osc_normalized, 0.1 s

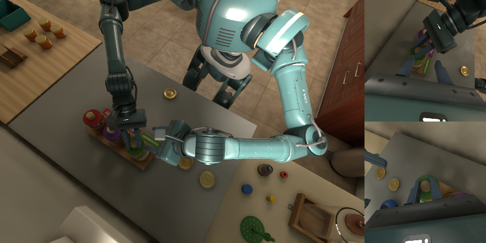R 600 111 1015, 37 53 -76, 82 -57 1, 24. L 547 160 1083, 33 -69 -64, -90 -43 0, 52. Base. Camera 594 319 1571, -29 -26 -92, -73 68 4

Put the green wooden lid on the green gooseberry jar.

[0.000, 0.000, 0.000, 0.000, 0.000, 0.000, 0.78, 0.000, 0.000, 0.000, 0.000, 0.000, 0.000, 0.05, 0.000, 0.000, 0.000]
